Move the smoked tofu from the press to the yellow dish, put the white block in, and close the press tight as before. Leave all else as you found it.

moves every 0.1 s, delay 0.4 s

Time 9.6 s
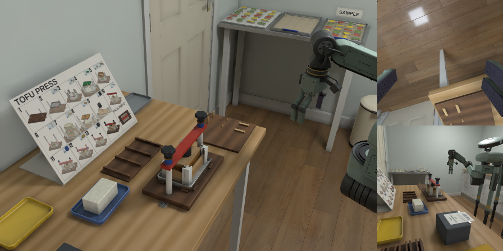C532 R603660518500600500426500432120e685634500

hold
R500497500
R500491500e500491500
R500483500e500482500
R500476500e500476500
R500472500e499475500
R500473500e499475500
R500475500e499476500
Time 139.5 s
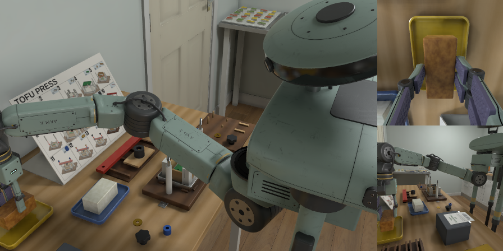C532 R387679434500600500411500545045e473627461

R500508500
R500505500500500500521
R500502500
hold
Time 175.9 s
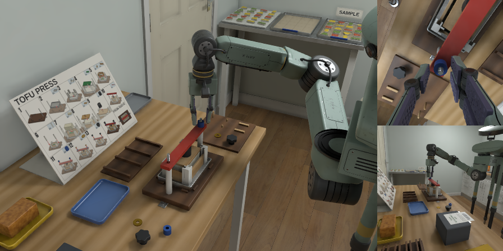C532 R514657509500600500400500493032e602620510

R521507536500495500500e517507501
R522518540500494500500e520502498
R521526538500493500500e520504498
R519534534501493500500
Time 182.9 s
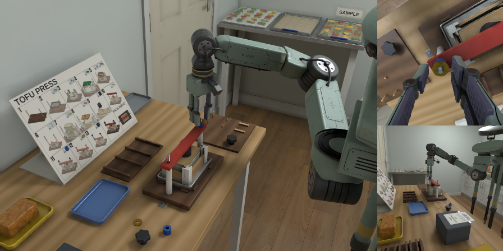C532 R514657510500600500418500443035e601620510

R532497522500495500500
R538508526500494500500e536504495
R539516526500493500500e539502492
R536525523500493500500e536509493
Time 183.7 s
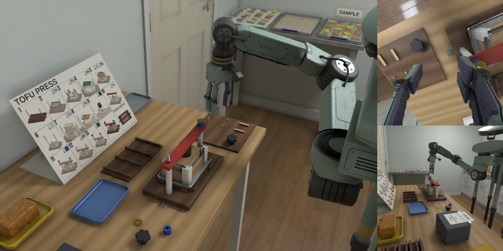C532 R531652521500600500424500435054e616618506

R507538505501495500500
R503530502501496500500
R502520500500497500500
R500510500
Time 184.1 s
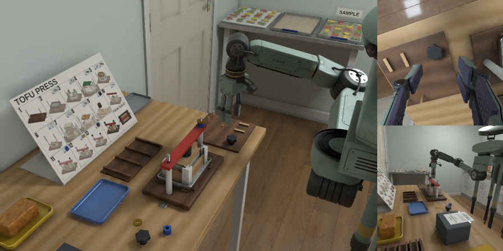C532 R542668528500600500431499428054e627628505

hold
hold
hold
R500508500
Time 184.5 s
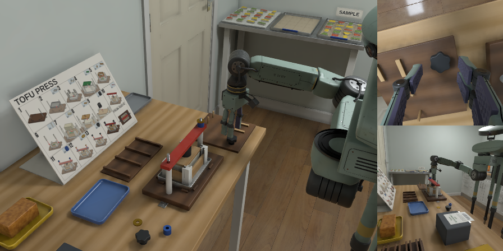C532 R544681529500600500435500424054e630635506

R500517500
R500522499
R499520499
R500514500
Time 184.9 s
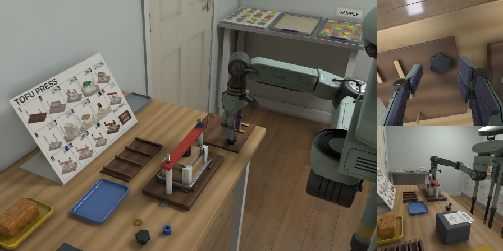C532 R544682529500600500436500423054e630636506

R500508500
hold
hold
hold
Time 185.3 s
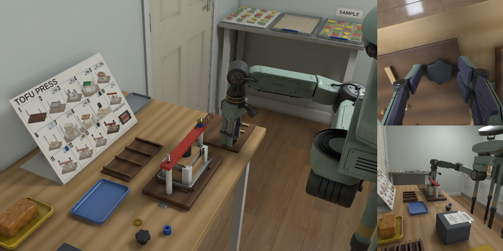C532 R544690529500600500436500423054e631640506

R500500500500500500470
hold
hold
hold
hold
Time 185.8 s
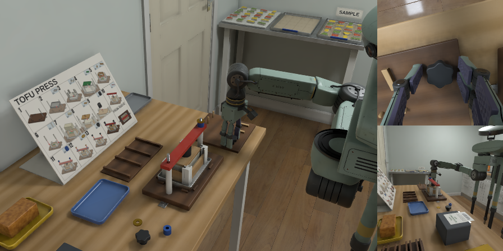C532 R544692529500600500436500423054e631641506

hold
hold
hold
hold
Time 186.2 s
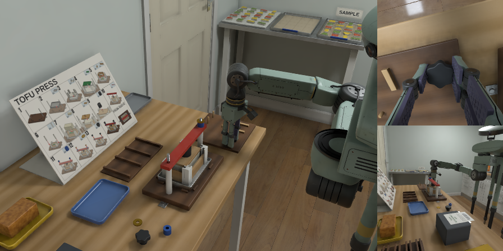C532 R544692529500600500436500423035e631641506

hold
R500488500500499500500
R499475500500498500500
R497461499500495500500
R495453496500492500500
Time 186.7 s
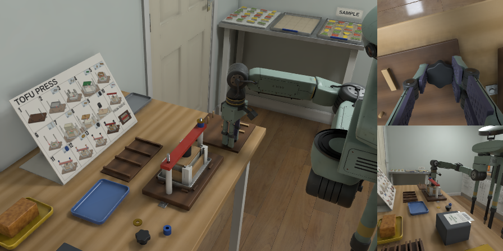C532 R544692529500600500436500423035e631641506

R490448493500491500500
R485447490500491500500
R479451486500491500500
R473455481500491500500
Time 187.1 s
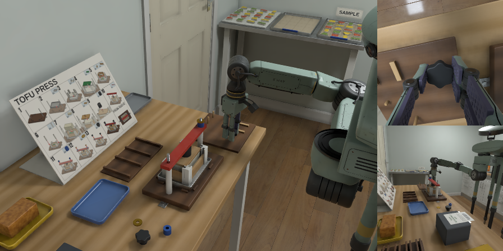C532 R543683529500600500438500421035e630636506

R466462477500491499500
R462471474500491499500
R460482473500491500500e463484502
R463493475500492501500e468489501
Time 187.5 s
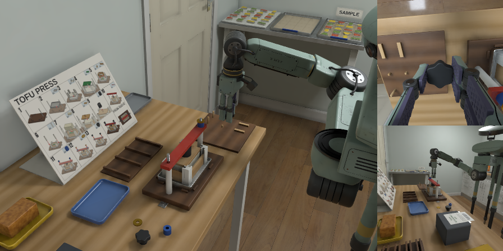C532 R537661525499600500449500414035e623626506

R473504482500494501500
R484511489500496501500
R493512496
R498510499
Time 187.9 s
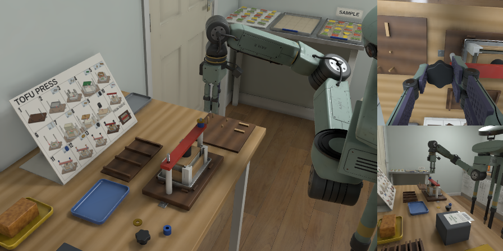C532 R522649515500600500461500408035e607618508

R500508500
R500507500
hold
R500502500
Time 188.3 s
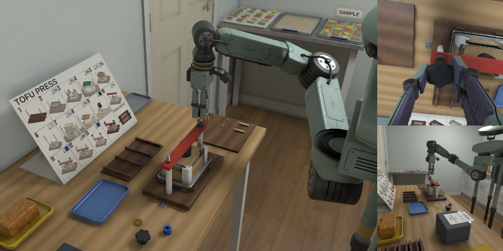C532 R514651509500600500467500406035e601618509

R500500500
hold
R500500500500502500500
R500500500500515500500
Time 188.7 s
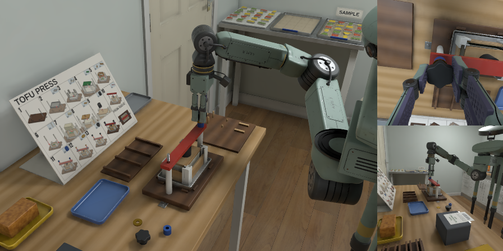C532 R514654509500600500466500406035e601619509

R500500500500531500500
R500500500500544500500
R500500500500550500500
R500500500500553500500e504479490
R500500500500555500500e502490495
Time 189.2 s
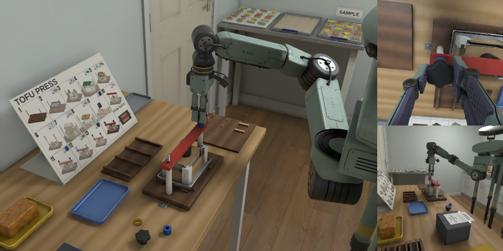C532 R514654509500600500459500409035e601618509

R500500500500554500500
R500500500500554500500e499502501
R500500500500554500500e500500500
R500500500500555500500e499504502
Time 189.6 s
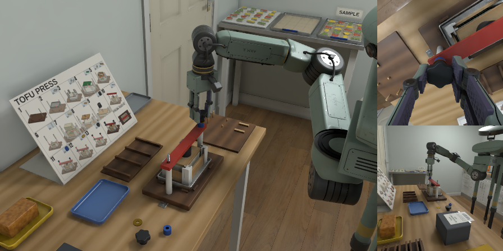C532 R514654509500600500411500455035e603612506

R500500500500555500500
R501500500500554500500e500502501
R501500500500554500500e501500500
R501500500500554500500e500504502
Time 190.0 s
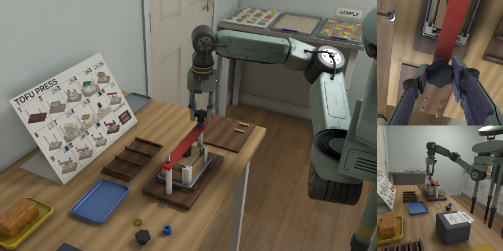C532 R514654509500600500404500529035e603611505

R501500500500554500500e502498499
R501500500500554500500e500503502
R501500500500554500500e501499500
R501500500500554500500e500503501
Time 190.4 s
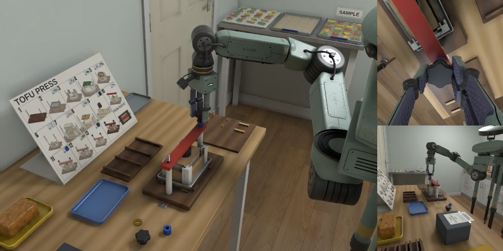C532 R514654509500600500453500588035e603611505

R501500500500555500500e501499499
R501500500500554500500e500503501
R501500499500554500500e501498499
R500500499500556500500e500502501
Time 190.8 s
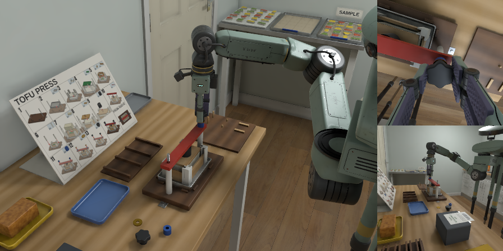C532 R514654509500600500527500596035e603611506

R500500499500555500500e501498499
R500500499500555500500e500502501
R500500500500554500500e501498499
R500500500500554500500e500502501
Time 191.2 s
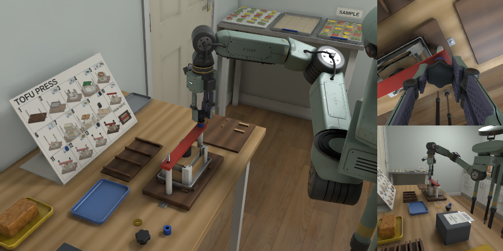C532 R514654509500600500586500550035e603611506

R500500499500555500500e501498499
R500500499500552500500e500498499
R500500499500541500500e500502501
R500500500500527500512
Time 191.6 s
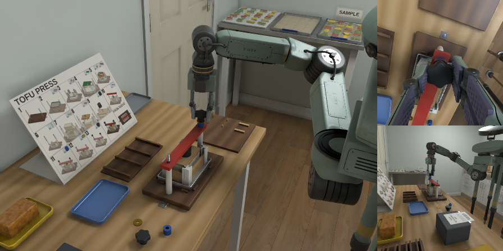C532 R514655509500600500597500475035e603611505

R500500500500513500500
R500500500500505500500
hold
hold
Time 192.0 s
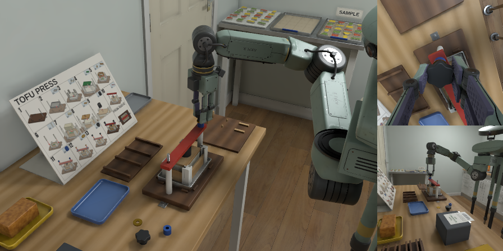C532 R514655509500600500558500418035e603611505

hold
R500500500500484500500
R500500500500468500500
R500500500500454500500e495519509
